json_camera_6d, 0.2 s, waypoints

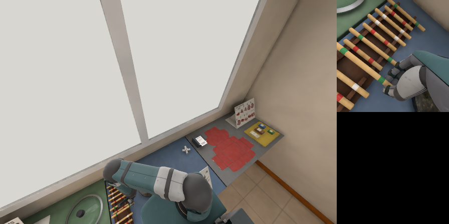R -281 709 871, 15 97 21, -47 -12 88, 7, tips 16 35 124, 24 57 126, 6 57 125. Base. Camera 1166, 0 -74 -67
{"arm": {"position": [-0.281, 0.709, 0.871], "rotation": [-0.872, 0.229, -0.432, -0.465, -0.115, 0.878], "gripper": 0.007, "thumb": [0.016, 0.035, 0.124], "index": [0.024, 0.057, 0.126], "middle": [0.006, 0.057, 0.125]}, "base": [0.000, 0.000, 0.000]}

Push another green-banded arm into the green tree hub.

{"arm": {"position": [-0.279, 0.658, 0.887], "rotation": [-0.844, 0.289, -0.451, -0.496, -0.102, 0.862], "gripper": 0.000, "thumb": [0.016, 0.045, 0.121], "index": [0.023, 0.052, 0.124], "middle": [0.006, 0.052, 0.123]}, "base": [0.000, 0.000, 0.000]}
